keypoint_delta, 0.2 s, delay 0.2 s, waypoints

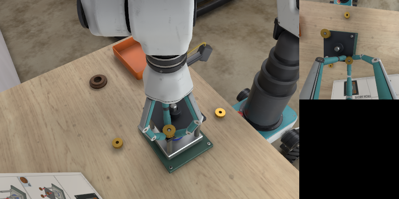R 6 468 279, 0 100 0, 12 0 -99, 22, tips 0 -17 199, 15 8 199, -15 9 199. Camera 594, -6 79 61, 100 8 0

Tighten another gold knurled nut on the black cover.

R500499500487500502513500499t500499500i501500500m499500500
